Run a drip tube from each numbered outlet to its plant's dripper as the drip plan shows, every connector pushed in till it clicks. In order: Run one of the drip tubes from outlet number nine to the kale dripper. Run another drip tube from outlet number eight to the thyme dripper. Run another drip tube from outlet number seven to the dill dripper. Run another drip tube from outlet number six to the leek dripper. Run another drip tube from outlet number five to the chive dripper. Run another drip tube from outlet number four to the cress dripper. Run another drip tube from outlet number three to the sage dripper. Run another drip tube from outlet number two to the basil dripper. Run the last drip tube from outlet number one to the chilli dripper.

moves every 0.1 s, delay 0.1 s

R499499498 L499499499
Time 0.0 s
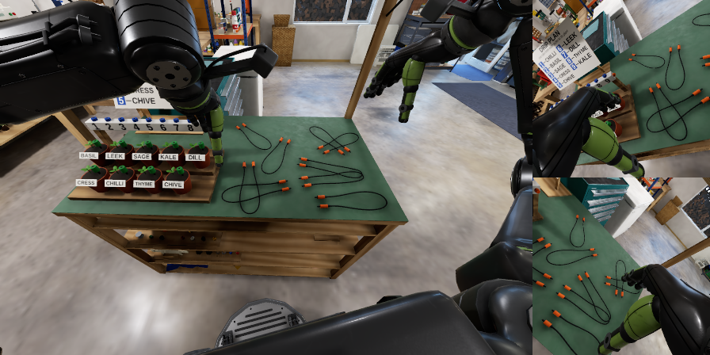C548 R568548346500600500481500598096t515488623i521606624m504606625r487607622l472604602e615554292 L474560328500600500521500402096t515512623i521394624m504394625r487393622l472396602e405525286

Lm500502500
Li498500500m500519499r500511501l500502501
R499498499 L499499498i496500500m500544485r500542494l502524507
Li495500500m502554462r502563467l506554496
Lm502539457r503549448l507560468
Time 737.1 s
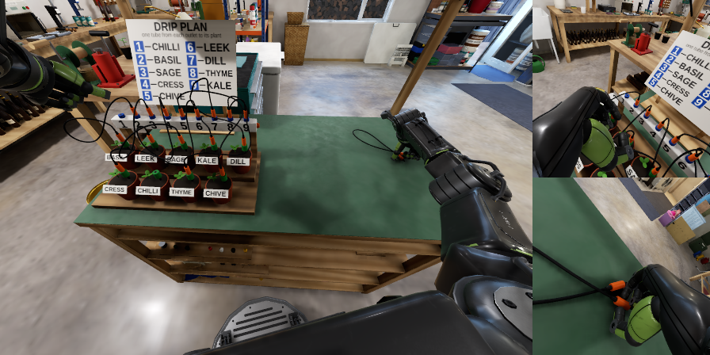C548 R639626384501600495597500523003t518534607i518560608m506543574r490540566l478540559e602573304 L409543349528571564592500461011t517471606i518434608m506456574r490460566l479460559e376520246

Rt500499499i500499499
Rt500503497i500497498m501500497r500500498l501500498
Rt501506496i501495497r500500497
Rm500500497l501500497
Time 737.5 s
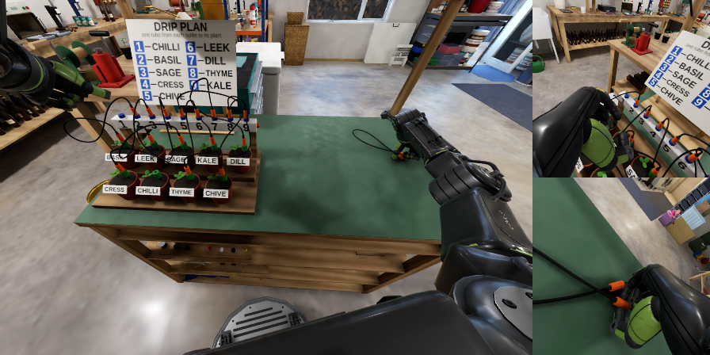C548 R639626384501600495597500523002t518534605i519559606m506543573r490540565l479540558e602573304 L409543350528572564592500461011t517471606i518434608m506456574r490460566l479460559e376520246

Rt501506498i501494498m500500497r500500497
Rm500500497r500500497l500500498
Rt500506498m500500497r500500497l500500498
Ri501494498m500500497r500500497l500500498
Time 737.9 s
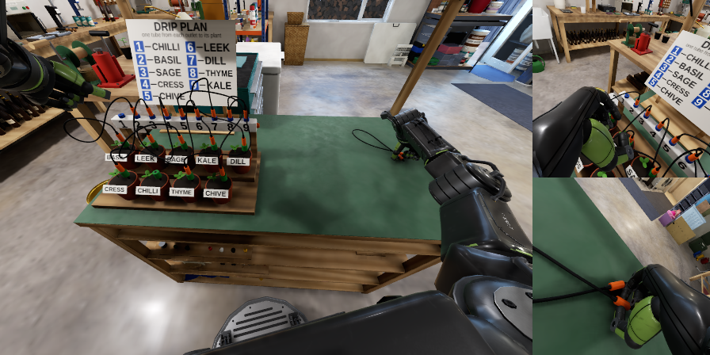C548 R639626384501600495597500524001t518535605i519558606m506544569r491540561l479540556e602573304 L409543350528572564592500461011t517471606i518434608m506456574r490460566l479460559e376520246

R499497499t501510495i502490496m500500497l500501498 Lt499506501i499494500
R499490499t501514493i502487494m500500497r499501498l500501498
R499480500501500497500l500501498 Lt499505500i499496500
R498471502503500490500t502515492i501487492m500501498r500501498 Lt500502499
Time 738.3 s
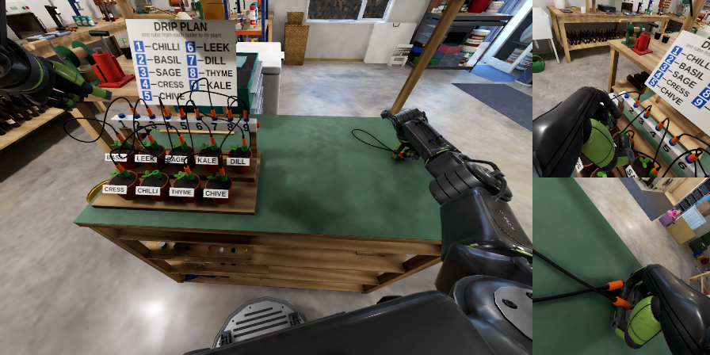C548 R639625384501600495597500524000t518535605i521557607m506544565r490540558l479541553e602572304 L409543349528572564592500461018t517476607i517430608m506456574r490460566l479460559e376520246

R497469504504500485500i499486492r500501499l500501499
R496471505504500483500l500501499
R497473506504500482500i503487493m500501499r500502499
R497474506505500482500
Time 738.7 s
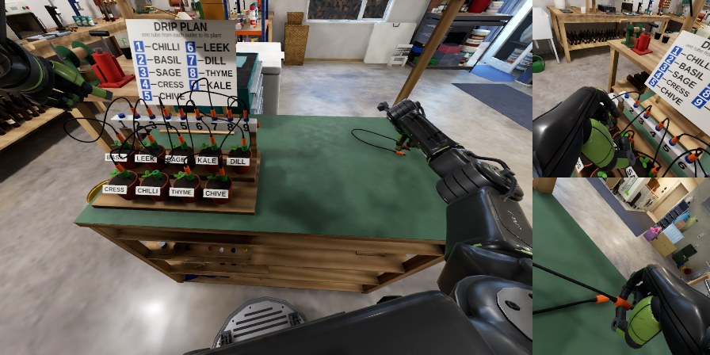C548 R639612386521598500595480523000t517536606i520557607m506545563r490541557l478542551e604571303 L409543349528572564592500461020t517477606i517429608m506456574r490460566l479460559e376520246

R496473506505500482500
R497471506505500482500
R497470506505500481500
R496470506505500481500e494494506
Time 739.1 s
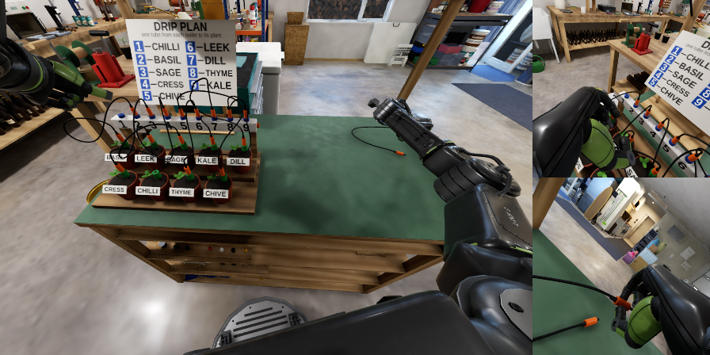C548 R639599390550586507584450521001t518535606i518557607m506545563r490543556l478542551e602570304 L409543349528572564592500461020t517477606i517429608m506456574r490460566l479460559e376520246

R496470506505500482500
R497469506505500482500
R495467505505499482500
R492463503505498482500
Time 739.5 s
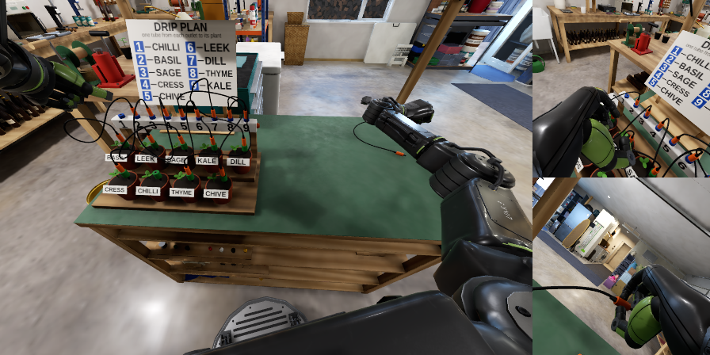C548 R638587393569571512569430517001t518535606i518557607m506545563r490543556l478542551e600568306 L409544349528572564592500461020t517477606i517429608m506456574r490460566l479460559e376520246

R488458500506497483500 L506499499500502500500
R482453497506495485500 L519499499500505500500
R477452493505494488500 L529499499500508500500
R475453490504493491500e512486492 L533499500501509500500
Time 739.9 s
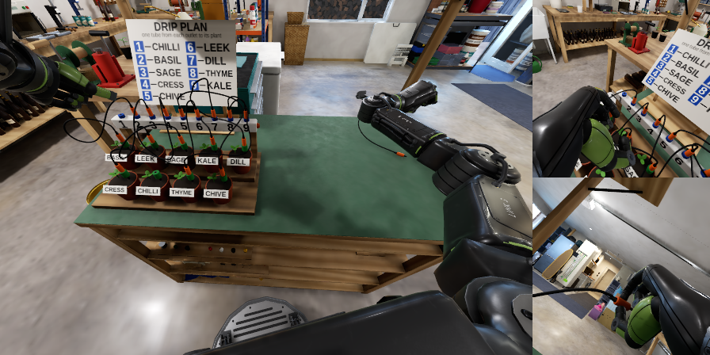C548 R633568394584550521548414514001t518535606i518557607m506545563r490543556l478542551e602565306 L413544349530572563591500458020t517477606i517429608m506456574r490460566l479460559e377520247

R473455489504492494500e510485494 L533499501501508500500
R471455487504492496500e509487493 L533499500500508500500
R470455487504491497500e506487496 L532499500500509499500
R470456487503491497500e505489496 L531500500500509499500
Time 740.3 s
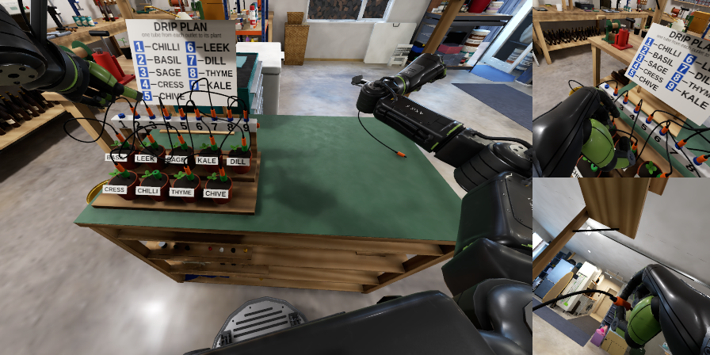C548 R621548390585540534538408513001t518535606i518557607m506545563r490543556l478542551e606559303 L428543350537571559584500447020t517477606i517429608m506456574r490460566l479460559e380517251

R471455486503491497500e503488498 L531499500500509500500
R470454486503491497500e500488499 L532499501500509500500
R470455487504491497500e499488501 L533499501500509500500
R470455487504491496500e497485502 L532499500501509500500
